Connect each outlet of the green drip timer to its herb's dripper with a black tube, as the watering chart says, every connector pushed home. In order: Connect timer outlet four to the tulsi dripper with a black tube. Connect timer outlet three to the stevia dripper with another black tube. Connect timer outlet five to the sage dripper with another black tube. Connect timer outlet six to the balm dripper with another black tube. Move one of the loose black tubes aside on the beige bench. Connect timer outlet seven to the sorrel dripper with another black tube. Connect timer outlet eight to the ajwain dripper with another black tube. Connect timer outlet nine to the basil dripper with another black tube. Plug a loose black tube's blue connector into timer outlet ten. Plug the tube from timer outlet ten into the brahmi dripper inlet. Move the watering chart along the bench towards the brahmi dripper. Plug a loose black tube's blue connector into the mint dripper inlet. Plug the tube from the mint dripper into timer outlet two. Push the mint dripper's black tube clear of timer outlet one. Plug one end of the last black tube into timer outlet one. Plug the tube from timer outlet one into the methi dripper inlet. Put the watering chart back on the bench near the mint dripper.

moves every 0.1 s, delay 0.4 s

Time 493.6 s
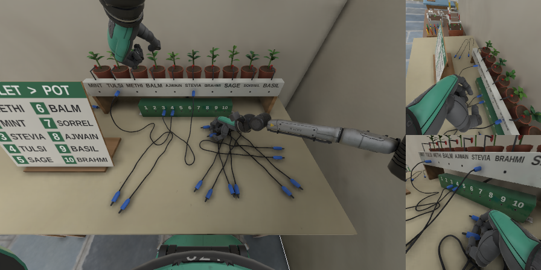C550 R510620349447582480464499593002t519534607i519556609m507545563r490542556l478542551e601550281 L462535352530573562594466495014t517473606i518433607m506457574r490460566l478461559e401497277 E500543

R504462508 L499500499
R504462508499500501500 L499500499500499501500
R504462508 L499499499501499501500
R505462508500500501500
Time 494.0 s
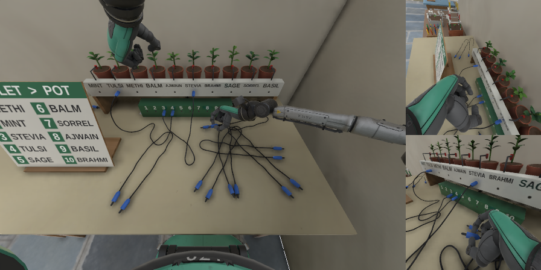C550 R511607352446582480465500594003t518533608i521556610m507546561r490543555l478543550e603545281 L462535352530572562594466495014t517473606i518433607m506457574r490460566l478461559e401498277 E500543

R505462507500500502500
R505462507 L499500499
R506462507500500501500
R506461507500500501500t501515491i503486490m500499500r500500501 L499500500501500500500
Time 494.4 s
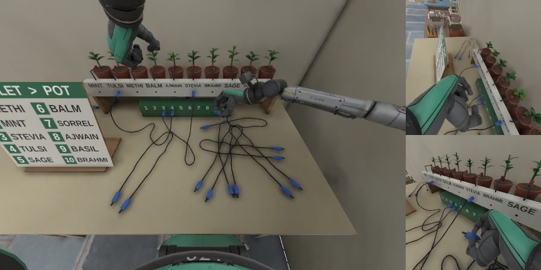C550 R513591356445581479465500594003t518533607i518556609m507546562r490543555l478542550e605540281 L461535352528572563594466496014t517473606i518433607m506457574r490460566l478461559e401497277 E500543

R506462506500500502500t501515492i503486491e501486500 L499500500
R506462506500501502500t501513493i503488492
R506462505 L499499499
R506462505500500501500 L499499499501500501500
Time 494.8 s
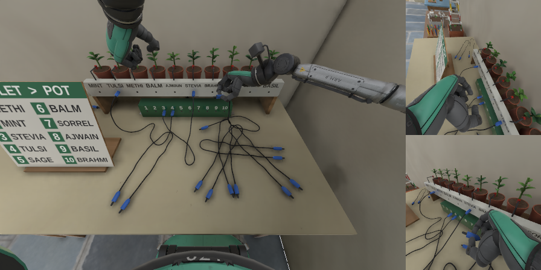C550 R515575359444580479465500594003t518533607i518556609m507546562r490543555l478542550e606535281 L461535352528572563594466496014t517473606i518433607m506457574r490460566l478461559e401498276 E500543

R506462505501500502500
R507463504
R508462504500501501500 L499499500
R507462503500501501500
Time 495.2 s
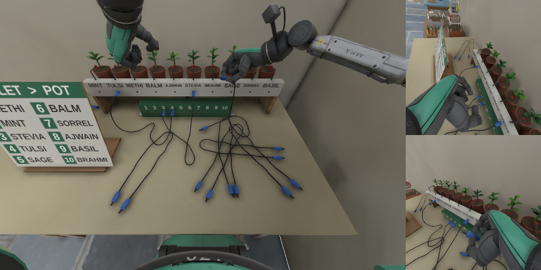C550 R518559362442579480466499594003t519533607i518556609m507545562r490543556l478542550e606530281 L461535352528572564594467496014t517473606i518433607m506457574r490460566l478461559e401498276 E500543

R507461502501501502500e499485499
R505461501 L499500499
R504461501501500501500 L499500499501499500500
R502460501501500501500 L499499499
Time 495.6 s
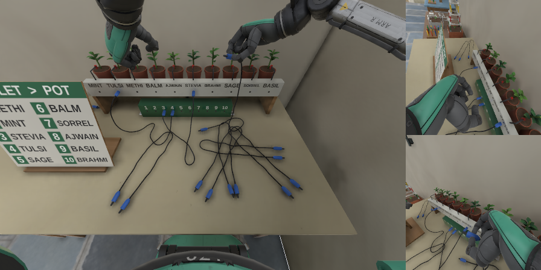C550 R521543364440578481467498594003t519533607i518556609m507545562r490543556l478542550e605525281 L460535352528571564594467495014t517473606i518433607m506457574r490460566l478461559e400498276 E500543

R501459500501501502500
R499459500501501502500 L499500499
R497459499501501502500 L499500499
R496459499502501502500
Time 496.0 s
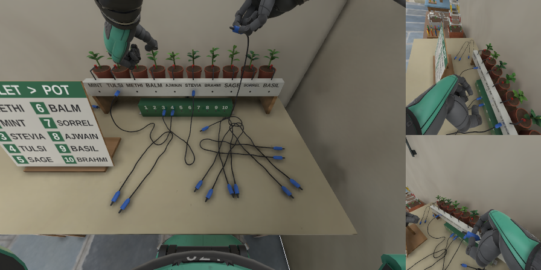C550 R523526365438576482468496595003t519533607i518556609m507545562r490543556l478542550e604519282 L460534352527571565594467496014t517473606i518433607m506457574r490460566l478461559e400498276 E500543

R494458499502501502500 L499499500
R493457498502501502500e486480504
R492457498502501503500e486479502 L499500500501500501500
R492457498503501504500 L499500499
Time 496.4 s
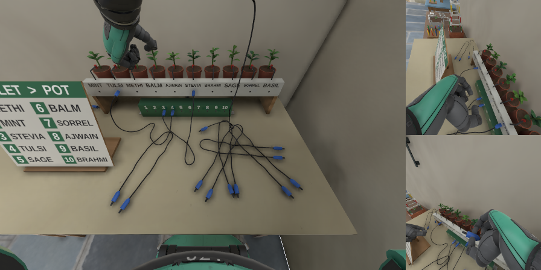C550 R522509365436575484470494595003t519533607i518556609m507545562r490543556l478542550e600513283 L460534351527571565594467496014t517473606i518433607m506457574r490460566l478461559e400498276 E500543

R492458498503501504500
R493457497503501504500 L499499500
R493458497503502503500
R492458496503502503500 L499500499
